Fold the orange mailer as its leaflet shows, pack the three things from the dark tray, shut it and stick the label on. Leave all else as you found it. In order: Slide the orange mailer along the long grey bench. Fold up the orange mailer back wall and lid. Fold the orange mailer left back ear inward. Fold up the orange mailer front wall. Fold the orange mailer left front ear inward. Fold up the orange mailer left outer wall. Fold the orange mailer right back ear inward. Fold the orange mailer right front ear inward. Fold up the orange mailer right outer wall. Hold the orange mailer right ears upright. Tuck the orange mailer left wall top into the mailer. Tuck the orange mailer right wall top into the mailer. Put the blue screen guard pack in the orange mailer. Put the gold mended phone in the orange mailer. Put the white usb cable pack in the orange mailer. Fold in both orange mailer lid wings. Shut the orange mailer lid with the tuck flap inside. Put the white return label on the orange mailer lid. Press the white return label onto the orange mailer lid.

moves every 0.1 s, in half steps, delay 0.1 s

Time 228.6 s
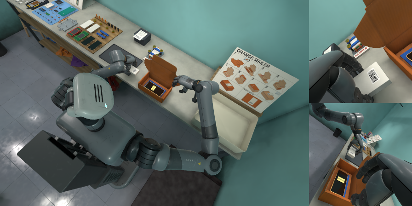C564 R553685368481597517430475566035t517521624i526573625m506573625r485573621e579668260 L478714423500600501445501417050t516488624i526421625m506421625r485421621e387702372

L592498443
L591498445
L594498444
L591498445e584498514
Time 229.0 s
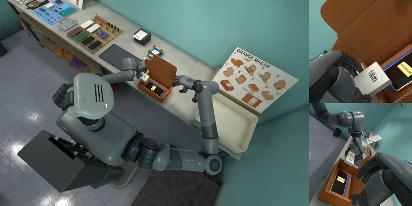C564 R553685368481597517430475566035t517521624i526573625m506573625r485573621e579668260 L497713410500600500445500417050t516488624i526421625m506421625r485421621e403705376

L585498448e578494511
L571498457
L543498476
L514498492t501489499r500501500
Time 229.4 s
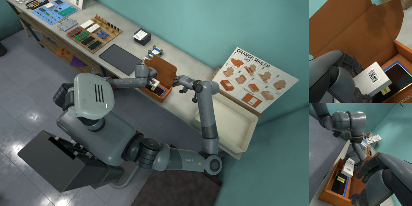C564 R553685368481597517430475566035t517521624i526573625m506573625r485573621e579668260 L517713398500600500445500417050t516488624i526421625m506421625r485421621e422704378

hold
hold
hold
L500500500
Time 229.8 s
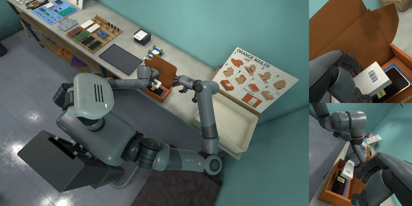C564 R553685368481597517430475566035t517521624i526573625m506573625r485573621e579668260 L517713398500600500445500417050t516488624i526421625m506421625r485421621e422704378

L509506500
L524518502
L531532501
L526546498
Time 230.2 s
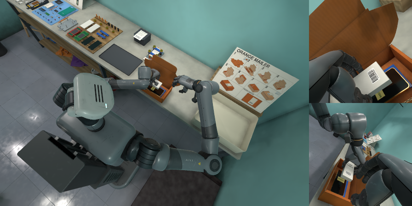C564 R553685368481597517430475566035t517521624i526573625m506573625r485573621e579668260 L519715398500600500445500417050t516488624i526421625m506421625r485421621e424704378

L514554499
L504554500500500500500
L500546500
L500536500
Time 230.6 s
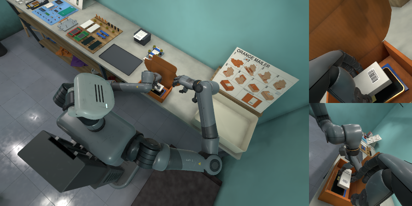C564 R553685368481597517430475566035t517521624i526573625m506573625r485573621e579668260 L523725398500600500445500417050t516488624i526421625m506421625r485421621e424706376

L500524500
L500518500
L498512499
L498506499
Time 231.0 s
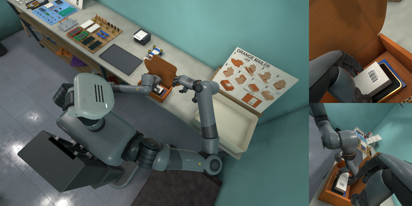C564 R553685368481597517430475566035t517521624i526573625m506573625r485573621e579668260 L523732398500600500445500417050t516488624i526421625m506421625r485421621e423708374

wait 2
Lt501494500i500502500m500502500r500501500
Lt500501500i500501500m500501500r500501500
Li500499500m500499500r500499500
Lt500501500i500498500m500498500r500498500
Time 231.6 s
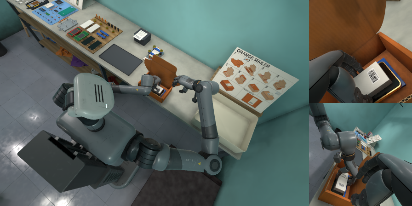C564 R553685368481597517430475566035t517521624i526573625m506573625r485573621e579668260 L523732398500600500445500417053t516490624i527420625m506420625r485421621e422708374

Lt500501500i500497500m500497500r500497500
Lt500502500i500497500m500497500r500496500
Lt500506500i501493500m500492500r499492500
Lt500504500
hold
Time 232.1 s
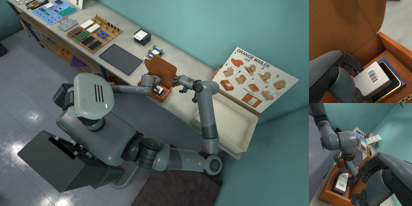C564 R553685368481597517430475566035t517521624i526573625m506573625r485573621e579668260 L523732398500600500445500417063t516494624i527415625m506414625r484414621e422708374

hold
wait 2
R503500499501500498500t500499500r500501500 L500494500
R508502498503498495500t500498500i500502500m500502500r500502500 L500488500
R512504495506498494500 L500484500
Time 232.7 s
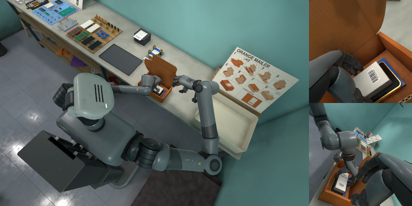C564 R553685368482597517430475566035t517521623i526573625m506573625r485573621e579668260 L523732398500600500445500417067t516495624i527412625m506411625r484412621e422708374

R515504494506498494500t500497500i500502500m500502500r500502500 L498478499
R515504494507498492500 L493458496e502488513
R514504496505496491500t500497500i500502500m500502500r500502500 L488438493
R514504496505496491500 L478428495
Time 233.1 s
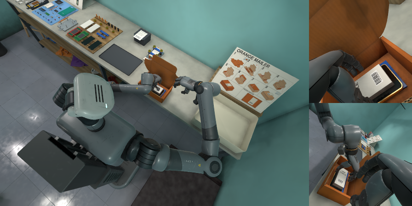C564 R557686367487597522427476564041t516518623i526575625m506575625r485576621e579668258 L522725398500600500445500417067t516495624i527412625m506411625r484412621e423706376

R515506494507498492500t500498500i500502500m500502500r500502500 L468430496
R515506494507498492500i500502500m500502500r500502500 L462432498
R515504494507496492500t500498500i500502500m500502500r500502500 L461436501500504500500i500499500r500501500
R515504497507496492500t500498500i500502500m500502500r500502500 L456452515505524498500t501496500i500501500m500501500
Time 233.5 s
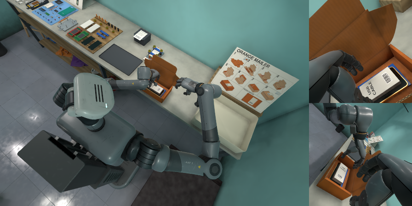C564 R560687366491596526424477561045t516516623i526577625m506578625r485578621e578668256 L517711397500600500445500417067t516495624i527412625m506411625r484412621e422704378

R515506497505496491500t500498500i500502500m500502500r500502500 L450472530513544498500t501499500
R514506499506496489500t500498500i500502500m500502500r500502500 L445478538515554497500t501495500i500502500m500502500
R513506500506494489500t500498500i500502500m500502500r500502500 L444478540515556497500t500501500r500501500
R512508502505490491500t501497500i500502500m500502500r500502500 L445478538514556496500t500497500i500501500
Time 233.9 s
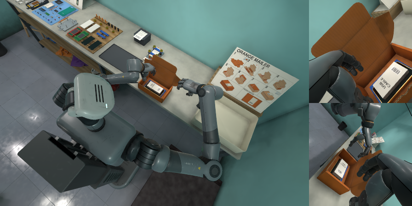C564 R563689366497595530421479558049t516514623i527580625m506580625r484580621e578669254 L506703403503600507424507435063t517492624i527413625m506412625r484412621e408702380

R514510503505486491500i500502500m500502500r500502500 L447478539515554494500t500501500i500499500r500501500
R512510507505482491500t500498500i500502500m500502500r500502500 L446478541516554495500i500501500r500501500
R509512512503478490500t500498500i500502500m500502500r500502500 L444478540516556495500m500501500r500501500
R506512515500476491500r500502500 L444478540515556497500t500496500r500501500
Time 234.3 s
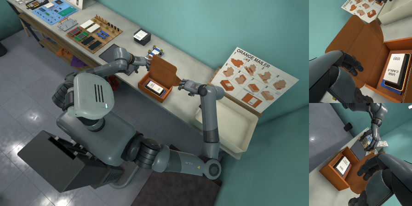C564 R567691367500594534413483547055t517511624i527582625m506583625r484582621e578671258 L493698412512598517404516478062t517492624i527414625m506413625r484414621e386695379

R504512518499476493500i500501500 L446480541515554497500t500499500m500502500r500501500
R503512520498476495500t500499500i500501500m500501500 L446480541515556497500t500497500i500502500r500501500
R500512521497476494500 L449480539514556496500t500501500i500501500r500501500
R497510521497474494500 L460484535513556498500
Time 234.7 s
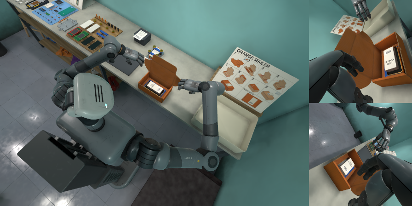C564 R567693370499594534406487532057t517510624i527583625m506584625r484584621e578672265 L483694420521595521403518515059t517490624i527415625m506415625r484414621e380690379

R496510520496474495500 L474490531512556500500
R496510520495474497500 L490496527510558503500
R497510523496476495500 L505504523509558505500i500499500r500501500
R497510523496476495500 L519510519507558508500i500501500
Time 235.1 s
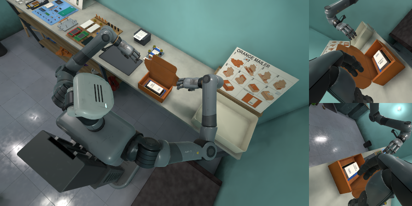C564 R566695375496595531401491513058t517510624i527584625m506584625r484584621e578672277 L477691427531594517418516555059t517491624i527416625m506415625r484415621e384686384

R496510520496476495500 L531514515506556510500
R496510520496474498500 L542518511506556510500i500501500
R496508520496476498500 L548520508507556513500e592462536
R497508519497480496500 L546520507507552513500e582448533
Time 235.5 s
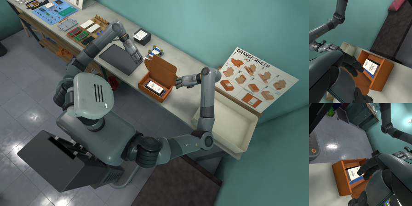C564 R565698380492596526400494492058t517510624i527584625m506584625r484584621e575671291 L485695430530595507453509588059t517491624i527416625m506415625r484416621e405678395

R497506514497484496500 L537516507504544509500e565444526
R498502508 L520508504502526505500e538462514
hold
hold
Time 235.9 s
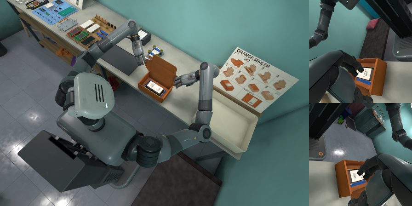C564 R565699383491597524402495483058t517510624i527584625m506584625r484584621e574669295 L491698431525597501478505597059t517491624i527416625m506415625r484416621e415670398

L498500499
R500500500500498500500
hold
L502500501
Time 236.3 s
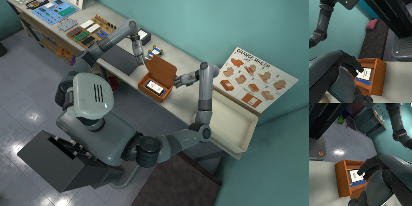C564 R565699383491597524402496482058t517510624i527584625m506584625r484584621e574669295 L491698431525597501477505597059t517491624i527416625m506415625r484416621e414670398

hold
L500500500
hold
hold
R502504513503498499500 L511504508502504496500e510490503
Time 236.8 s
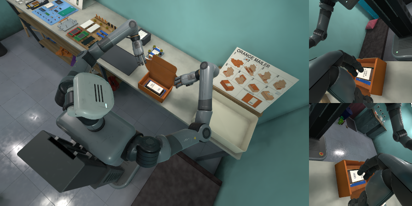C564 R565699383491597524402496482058t517510624i527584625m506584625r484584621e574669295 L491698431525597501477505597059t517491624i527416625m506415625r484416621e415670398

R504506527504496500500 L524506515503506495500e521476507
R507508538506494501500 L533506523503506495500
R508508541507494499500 L536508522503506495500
R493508537504498500500 L539508508
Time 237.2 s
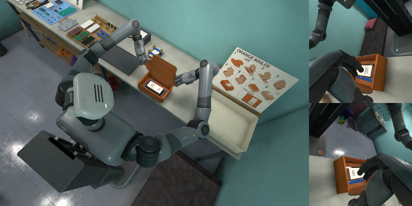C564 R566700389490596527402496479058t517510624i527584625m506584625r484584621e571668303 L497699435529596502481504598059t517491624i527416625m506415625r484416621e422666399

R478504531 L538504493500500496500
R467502527502504501500 L537500482499496497500
R464500524501508503500 L534498475498492499500
R468500512501518503500 L524500472498482499500
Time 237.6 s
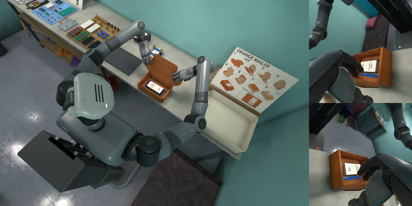C564 R562701395490595529402496480058t517510624i527584625m506584625r484584621e568668306 L504700434531595502481504598059t517491624i527416625m506415625r484416621e426666399

R474498502502532501500e519516460 L512500474498470499500
R478498490503538499500 L499498477501462498500
R478496486504538500500 L495498477502460496500
R481498485506538501500 L493498476501462494500
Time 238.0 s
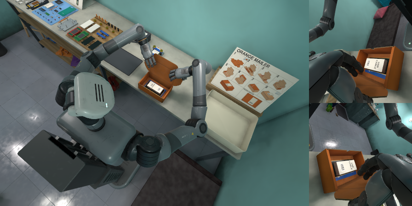C564 R556701396497595531400495503059t517509623i527584625m506584625r484584621e572673296 L507700428530595509459504591059t517491624i527416625m506415625r484416621e415673398

R482500488508538502500 L494500478500464491500t500499500
R480502487512536502500 L495502477502464488500
R477504488516536500500t502502500i500499500r500497500 L496504473504464484500t501500500r500502500
R475504487519532499500t502507500i500497500m500498500r501494500 L497506471508468481500t502495500i500502500m500502500r501506500
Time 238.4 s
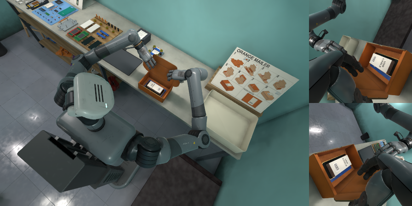C564 R552701393505592538405493530059t515508623i527584625m506584625r484584621e575678283 L506700423533593520436506576060t515492624i527416625m506415625r484416621e401678394

R479504489523528496500t502512500i500494500m500497500 L497506476511472481500t502489500i500505500m500503500
R482508490523524495500t502514499i499493499m500496499 L499508481515476481500t502486499i499507499m500504499
R486508492523520492500 L500508484517480482500
R487508495523516492500t501512498i500493499m500494499r501494500 L500508487517482482500t502488498i499507499m500506499r500505500e464530469
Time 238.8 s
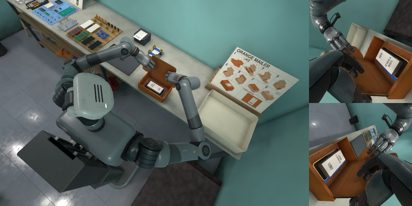C564 R548702391517585550412490547045t516517623i526577624m506581624r485579621e574683272 L506701419539585535423510563048t516484623i526422624m506419624r485421621e389683388

R487508495521514491500t501507499i500496500m500495500r501494500 L500506487516486484500t501489499i500506500m500506500r501506500
R489506496515510492500t501508499i500496500m500496500 L500506488511490488500t501490499i500506500m500506500r501506500
R490504497512506495500t501503500i500500501m500499500 L500504491507494490500t501490499i500505500m500505500r501506500
R492504498t501505500i500499500m500499500 L501504494505496496500t501491499i500505500m500505500r500505500
